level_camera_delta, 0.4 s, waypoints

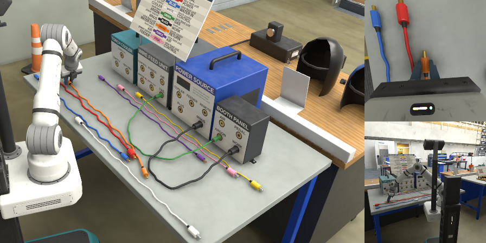R -510 1147 1880, -24 92 32, 80 0 60, 19. Base. Camera 1162, 4 59 81, 100 -7 0

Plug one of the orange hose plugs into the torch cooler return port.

R500479500500499500482 B500500500
